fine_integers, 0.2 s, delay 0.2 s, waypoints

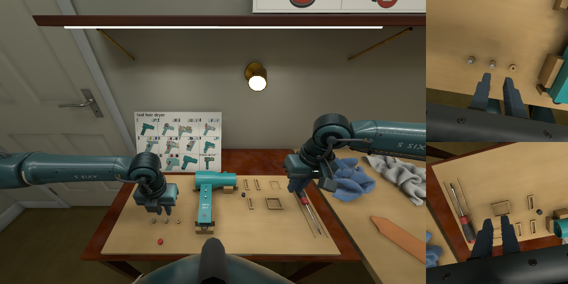R 372 -250 914, 1 0 -100, 0 100 0, 14. L 346 162 822, 0 0 -100, -3 -100 0, 21. Base. Head 0 38. Camera 115 0 1290, 79 0 -61, 0 -100 0
37164,-24989,91355,50,31339,70,1382,34638,16225,82184,31387,-443,-64,2094,0,0,0,14,6618

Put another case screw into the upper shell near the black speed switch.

37143,-24937,91407,47,31442,-27,1382,34836,17225,78984,31421,-342,-49,2094,0,5,0,19,6620
